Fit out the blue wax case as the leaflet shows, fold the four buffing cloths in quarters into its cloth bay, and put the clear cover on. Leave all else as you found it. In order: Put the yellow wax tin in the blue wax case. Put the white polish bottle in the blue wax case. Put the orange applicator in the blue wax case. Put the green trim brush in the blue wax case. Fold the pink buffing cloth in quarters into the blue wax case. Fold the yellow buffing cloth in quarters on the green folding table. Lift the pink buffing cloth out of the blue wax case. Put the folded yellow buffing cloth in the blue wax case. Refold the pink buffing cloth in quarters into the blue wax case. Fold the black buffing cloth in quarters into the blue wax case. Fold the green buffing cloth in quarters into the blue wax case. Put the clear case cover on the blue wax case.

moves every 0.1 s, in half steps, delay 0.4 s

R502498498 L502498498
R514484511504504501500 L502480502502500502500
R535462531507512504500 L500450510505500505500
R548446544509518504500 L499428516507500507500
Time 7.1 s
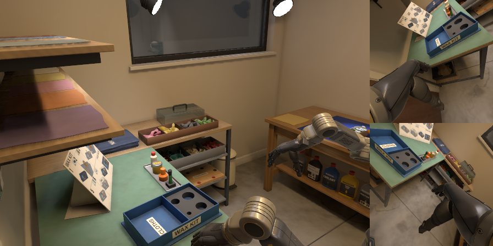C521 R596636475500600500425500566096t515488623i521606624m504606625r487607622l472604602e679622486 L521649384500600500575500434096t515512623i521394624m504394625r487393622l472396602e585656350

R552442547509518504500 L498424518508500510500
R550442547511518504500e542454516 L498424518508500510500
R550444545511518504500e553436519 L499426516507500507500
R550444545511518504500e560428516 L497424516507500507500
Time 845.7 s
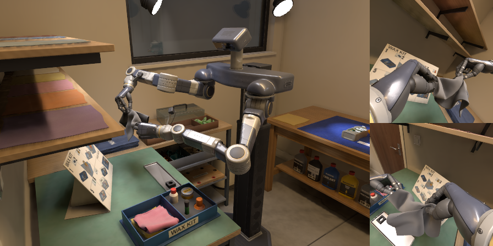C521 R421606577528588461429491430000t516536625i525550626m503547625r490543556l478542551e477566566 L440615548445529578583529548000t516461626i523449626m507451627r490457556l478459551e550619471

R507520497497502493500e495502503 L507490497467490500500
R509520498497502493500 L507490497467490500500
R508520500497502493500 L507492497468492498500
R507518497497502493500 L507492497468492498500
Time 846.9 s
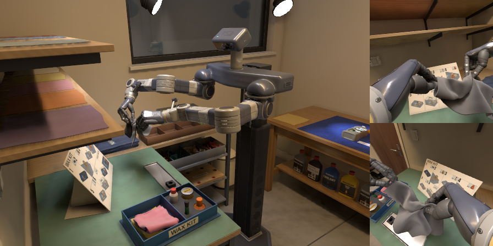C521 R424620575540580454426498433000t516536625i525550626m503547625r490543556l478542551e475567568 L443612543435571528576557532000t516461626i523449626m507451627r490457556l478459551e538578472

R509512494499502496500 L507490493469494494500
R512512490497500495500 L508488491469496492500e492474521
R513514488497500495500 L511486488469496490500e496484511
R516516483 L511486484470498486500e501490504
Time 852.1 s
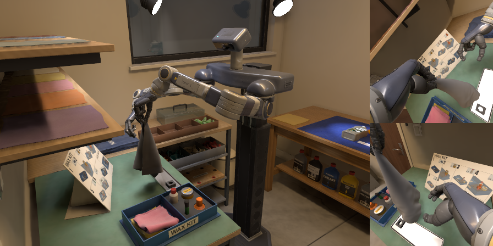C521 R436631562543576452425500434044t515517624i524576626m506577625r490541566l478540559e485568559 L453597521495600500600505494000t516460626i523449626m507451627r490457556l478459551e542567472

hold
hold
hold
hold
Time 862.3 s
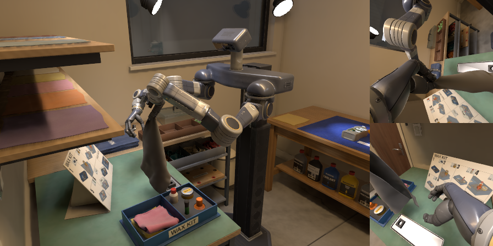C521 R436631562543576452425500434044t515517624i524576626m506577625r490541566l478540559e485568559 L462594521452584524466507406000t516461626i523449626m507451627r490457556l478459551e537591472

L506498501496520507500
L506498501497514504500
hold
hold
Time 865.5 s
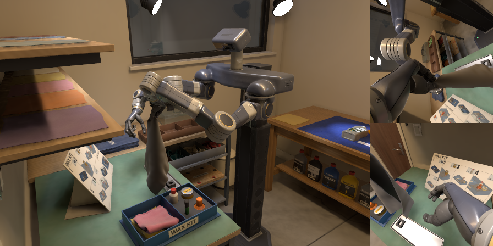C521 R436631562543576452425500434044t515517624i524576626m506577625r490541566l478540559e485568559 L463593521453582532445501417000t516461626i523449626m507451627r490457556l478459551e533589475

hold
hold
hold
hold
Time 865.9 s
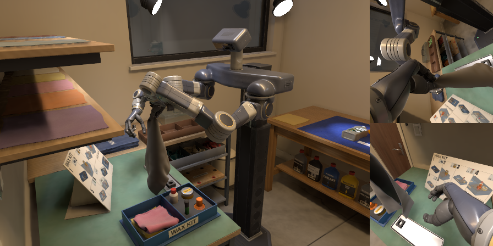C521 R436631562543576452425500434044t515517624i524576626m506577625r490541566l478540559e485568559 L463593521453582532445501417000t516461626i523449626m507451627r490457556l478459551e533589475

hold
hold
hold
hold
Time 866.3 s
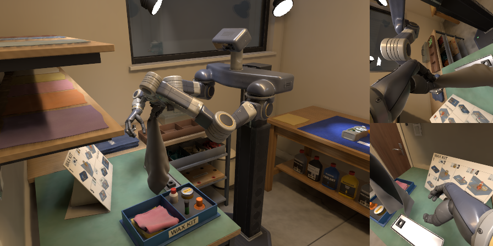C521 R436631562543576452425500434044t515517624i524576626m506577625r490541566l478540559e485568559 L463593521453582532445501417000t516461626i523449626m507451627r490457556l478459551e533589475

hold
hold
hold
hold
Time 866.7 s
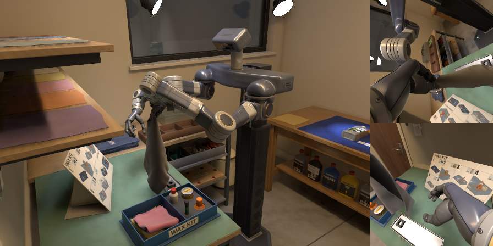C521 R436631562543576452425500434044t515517624i524576626m506577625r490541566l478540559e485568559 L463593521453582532445501417000t516461626i523449626m507451627r490457556l478459551e533589475

hold
hold
hold
hold
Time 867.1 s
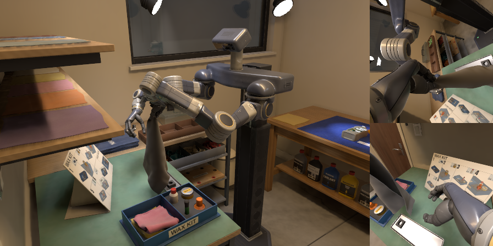C521 R436631562543576452425500434044t515517624i524576626m506577625r490541566l478540559e485568559 L463593521453582532445501417000t516461626i523449626m507451627r490457556l478459551e533589475

hold
hold
hold
hold
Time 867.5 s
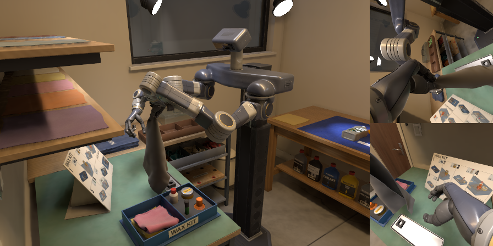C521 R436631562543576452425500434044t515517624i524576626m506577625r490541566l478540559e485568559 L463593521453582532445501417000t516461626i523449626m507451627r490457556l478459551e533589475

hold
hold
hold
hold
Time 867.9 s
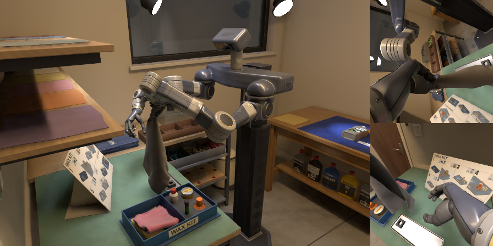C521 R436631562543576452425500434044t515517624i524576626m506577625r490541566l478540559e485568559 L463593521453582532445501417000t516461626i523449626m507451627r490457556l478459551e533589475

hold
hold
hold
hold
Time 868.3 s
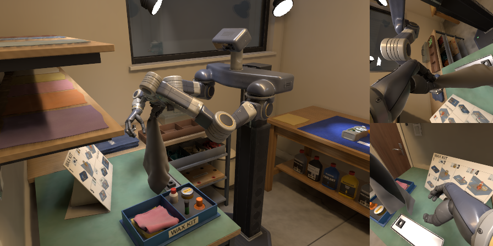C521 R436631562543576452425500434044t515517624i524576626m506577625r490541566l478540559e485568559 L463593521453582532445501417000t516461626i523449626m507451627r490457556l478459551e533589475

hold
hold
hold
hold
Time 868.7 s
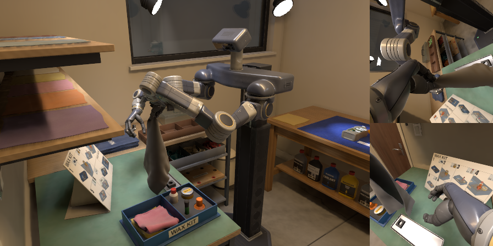C521 R436631562543576452425500434044t515517624i524576626m506577625r490541566l478540559e485568559 L463593521453582532445501417000t516461626i523449626m507451627r490457556l478459551e533589475

hold
hold
hold
hold
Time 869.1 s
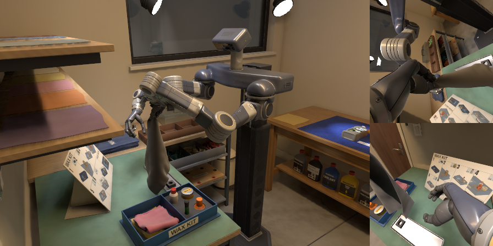C521 R436631562543576452425500434044t515517624i524576626m506577625r490541566l478540559e485568559 L463593521453582532445501417000t516461626i523449626m507451627r490457556l478459551e533589475

hold
hold
hold
hold
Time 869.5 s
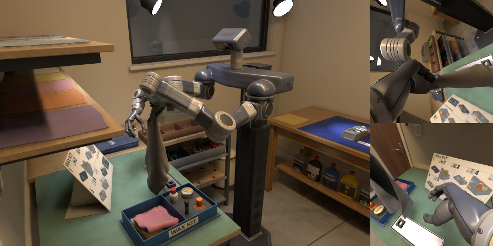C521 R436631562543576452425500434044t515517624i524576626m506577625r490541566l478540559e485568559 L463593521453582532445501417000t516461626i523449626m507451627r490457556l478459551e533589475

hold
hold
hold
hold
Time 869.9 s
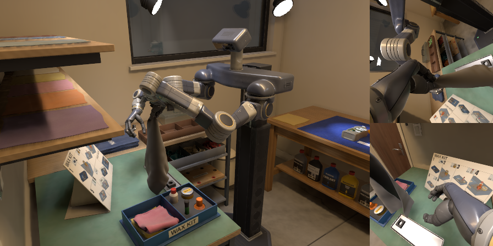C521 R436631562543576452425500434044t515517624i524576626m506577625r490541566l478540559e485568559 L463593521453582532445501417000t516461626i523449626m507451627r490457556l478459551e533589475

hold
hold
hold
hold
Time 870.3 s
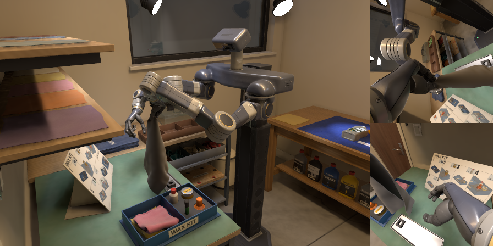C521 R436631562543576452425500434044t515517624i524576626m506577625r490541566l478540559e485568559 L463593521453582532445501417000t516461626i523449626m507451627r490457556l478459551e533589475

hold
hold
hold
hold
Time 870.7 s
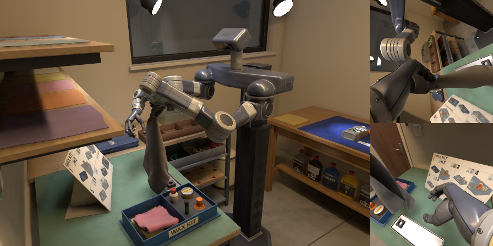C521 R436631562543576452425500434044t515517624i524576626m506577625r490541566l478540559e485568559 L463593521453582532445501417000t516461626i523449626m507451627r490457556l478459551e533589475

hold
Rt500501500i500499500m500499500 L502498502500500502500
R499500504t500503500i500498500 L502498502499496504500
R499502506498500498500t501508499i499495499m500496499r500500498l500500499 L500500500499490506500e517502487
R499502506496500497500t500502500i500498500m500499500r500499500l500499500 L498500500498482510500
R499502504495500497500t500499500i500501500m500499500 L498500502497476514500
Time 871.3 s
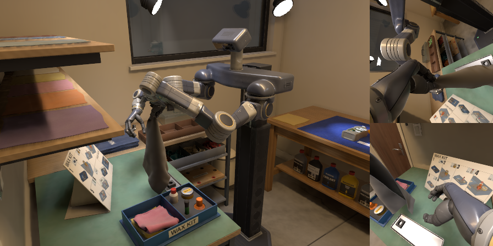C521 R436631562543576452425500434044t515517624i524576626m506576625r490541566l478540559e485568559 L463593522452582532445500416000t516461626i523449626m507451627r490457556l478459551e533589475

R497504504495502497500i500502500r500500501 L498500502497474514500
R497504505496502497500i500501500 L496498501499476514500
R496504507495502495500 L496498501499476514500
R494506509493502495500 L496500501497476514500
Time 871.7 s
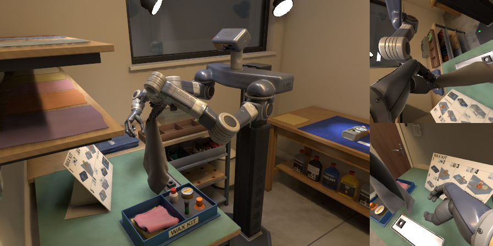C521 R435631563544574449425500434039t515520624i524574625m506574625r490540566l478539559e483569561 L461594521442578522458495409000t516461626i523449626m507451627r490457556l478459551e537591472

R494506509493502495500 L496500501497476514500
R494506509493502495500 L496500501499474514500
R495506507493502495500 L496500501499474514500e523506488
R496506507493502495500 L496502501497476514500
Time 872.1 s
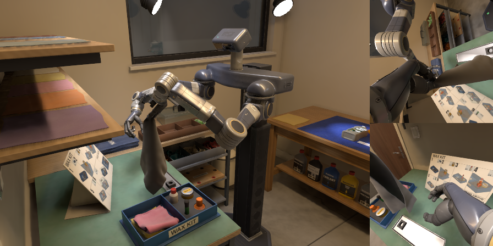C521 R434633564546571446424500435040t515519624i524574625m506574625r490540566l478539559e479570563 L460593521432573511474490404000t516461626i523449626m507451627r490457556l478459551e543594468

R496506507495502497500 L496502501497476514500
R494506509495502497500 L493500503499476514500
R495504507493500495500 L493500503497476514500
R496506507493502495500 L495502503498476512500
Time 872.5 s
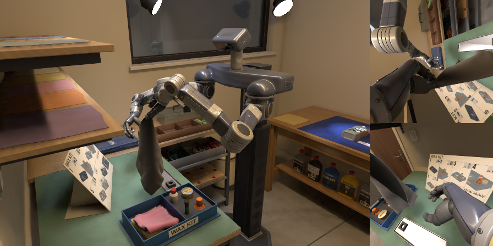C521 R432634566548565441423500436040t515519624i524574625m506574625r490540566l478539559e475572566 L457594520424564494496487401000t516460626i523449626m507451627r490457556l478459551e548596465

R496506509493502495500 L495500503498476512500e512494492
R494504509493502495500e482506517 L494500501497474514500
R495504507493502495500e482500519 L494500501497474514500
R495506507495502495500 L493500503499476514500
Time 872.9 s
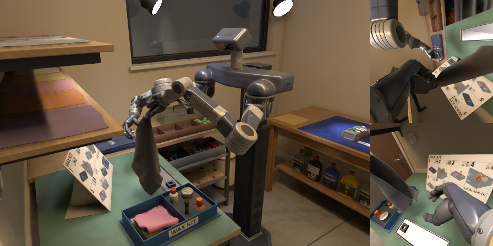C521 R431635567550561438422500437040t515519624i524574625m506574625r490540566l478539559e472574568 L456594520421558481514486402000t516460626i523448626m507451627r490457556l478459551e551596464

R496508507495502495500 L493500503499476514500
R494506509493502495500 L493500503497476514500
R495506507493502495500 L493500503497476514500
R495506507493502495500 L493502503497474514500
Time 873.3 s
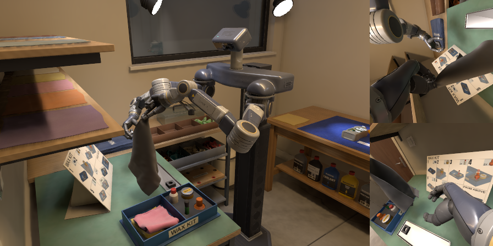C521 R430637568552555435421500438040t515519624i524574625m506574625r490540566l478539559e469575572 L454594519421548463536488407000t516460626i523448626m507451627r490457556l478459551e551594463

R496506507493502496500 L491502502497474514500
R496506509493502496500 L492500500497474514500
R496504507495502495500 L492500500497474514500
R497504505497500495500 L492500500497476514500
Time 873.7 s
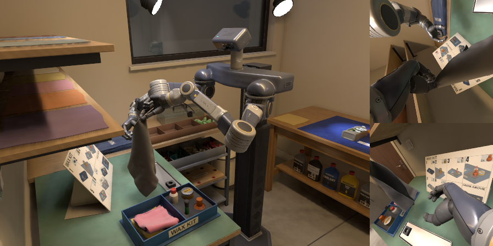C521 R428638570553549431421500439040t515519624i524574625m506574625r490540566l478539559e466577575 L452594519425540447554491416000t516460626i524448626m507451627r490457556l478459551e548595465

R499504504496500497500 L494500501497476514500
R500502502496502497500 L494500501497476514500
R500502502496502497500 L494500501498480512500
R499502504 L496498501498486508500
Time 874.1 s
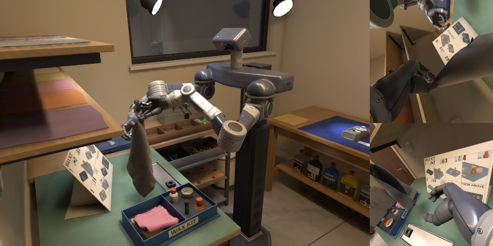C521 R427639571554545429420501440040t515519624i524574625m506574625r490540566l478539559e463579578 L450594518431533435567495426000t516460626i524448626m507451627r490457556l478459551e541597470

R500500502498500500500
R502498500
hold
hold
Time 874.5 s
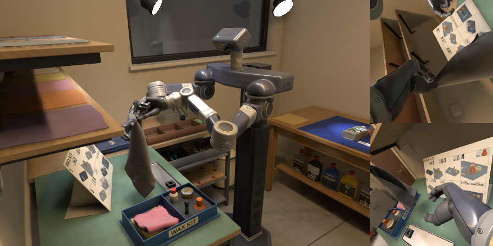C521 R426640571554543427420501441040t515519624i524574625m506574625r490540566l478539559e462580579 L448594518439526425578500437000t516460626i524448626m507451627r490457556l478459551e535598474

hold
hold
hold
hold
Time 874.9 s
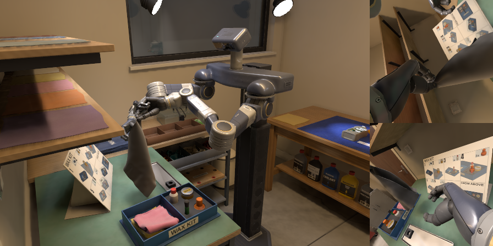C521 R426640572554542427420500440040t515519624i524574625m506574625r490540566l478539559e462580580 L448594518439526425578500437000t516460626i524448626m507451627r490457556l478459551e535598474

hold
hold
hold
hold
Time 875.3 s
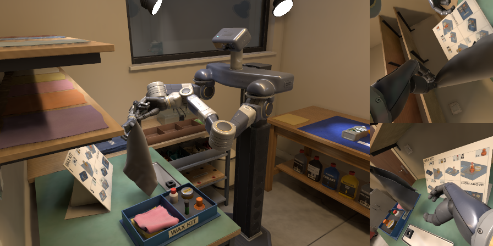C521 R426640572554542427420500440040t515519624i524574625m506574625r490540566l478539559e462580580 L448594518439526425578500437000t516460626i524448626m507451627r490457556l478459551e535598474

hold
hold
hold
hold
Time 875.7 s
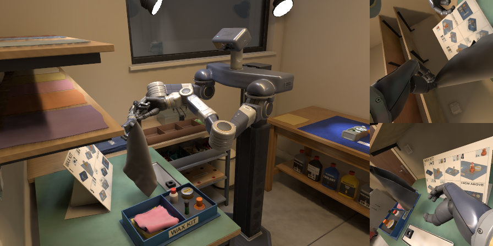C521 R426640572554542427420500440040t515519624i524574625m506574625r490540566l478539559e462580580 L448594518439526425578500437000t516460626i524448626m507451627r490457556l478459551e535598474

hold
hold
hold
hold
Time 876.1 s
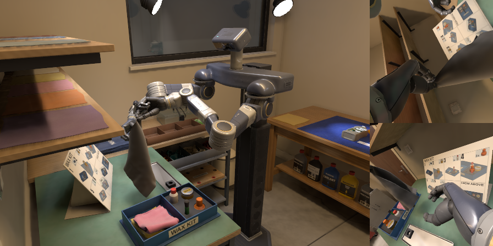C521 R426640572554542427420500440040t515519624i524574625m506574625r490540566l478539559e462580580 L448594518439526425578500437000t516460626i524448626m507451627r490457556l478459551e535598474

hold
hold
hold
hold
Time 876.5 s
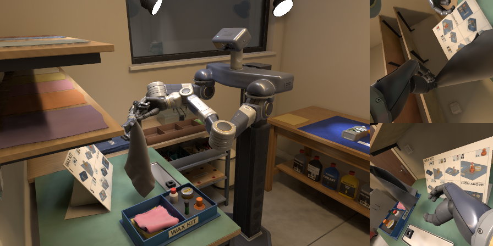C521 R426640572554542427420500440040t515519624i524574625m506574625r490540566l478539559e462580580 L448594518439526425578500437000t516460626i524448626m507451627r490457556l478459551e535598474

hold
hold
hold
hold
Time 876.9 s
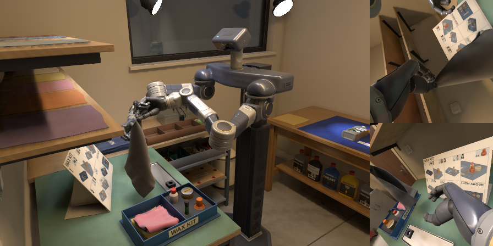C521 R426640572554542427420500440040t515519624i524574625m506574625r490540566l478539559e462580580 L448594518439526425578500437000t516460626i524448626m507451627r490457556l478459551e535598474

hold
hold
hold
hold
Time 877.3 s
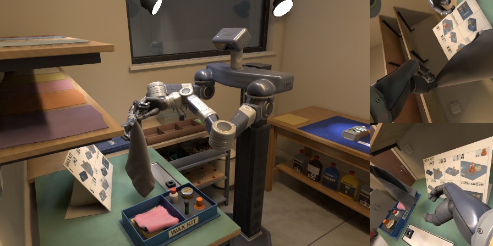C521 R426640572554542427420500440040t515519624i524574625m506574625r490540566l478539559e462580580 L448594518439526425578500437000t516460626i524448626m507451627r490457556l478459551e535598474

hold
hold
hold
hold
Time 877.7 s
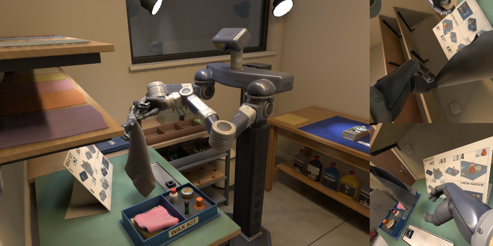C521 R426640572554542427420500440040t515519624i524574625m506574625r490540566l478539559e462580580 L448594518439526425578500437000t516460626i524448626m507451627r490457556l478459551e535598474

hold
hold
hold
hold
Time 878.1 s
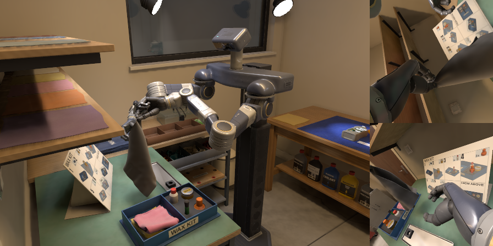C521 R426640572554542427420500440040t515519624i524574625m506574625r490540566l478539559e462580580 L448594518439526425578500437000t516460626i524448626m507451627r490457556l478459551e535598474

hold
hold
hold
hold
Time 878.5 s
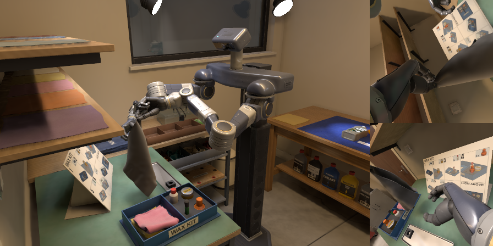C521 R426640572554542427420500440040t515519624i524574625m506574625r490540566l478539559e462580580 L448594518439526425578500437000t516460626i524448626m507451627r490457556l478459551e535598474

hold
hold
hold
hold
hold
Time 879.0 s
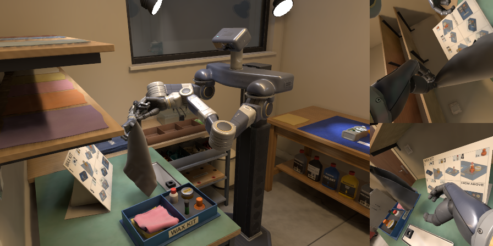C521 R426640572554542427420500440040t515519624i524574625m506574625r490540566l478539559e462580580 L448594518439526425578500437000t516460626i524448626m507451627r490457556l478459551e535598474

hold
hold
hold
hold
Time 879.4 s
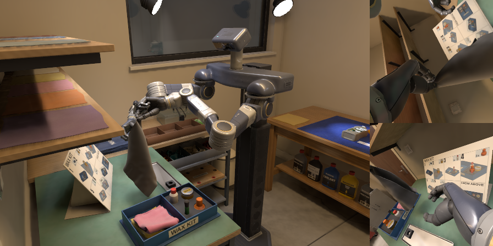C521 R426640572554542427420500440040t515519624i524574625m506574625r490540566l478539559e462580580 L448594518439526425578500437000t516460626i524448626m507451627r490457556l478459551e535598474

hold
hold
hold
hold
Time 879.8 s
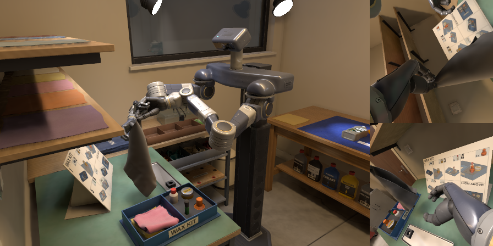C521 R426640572554542427420500440040t515519624i524574625m506574625r490540566l478539559e462580580 L448594518439526425578500437000t516460626i524448626m507451627r490457556l478459551e535598474

hold
hold
hold
hold
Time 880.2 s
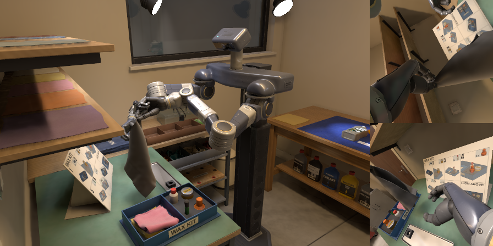C521 R426640572554542427420500440040t515519624i524574625m506574625r490540566l478539559e462580580 L448594518439526425578500437000t516460626i524448626m507451627r490457556l478459551e535598474

hold
hold
hold
hold
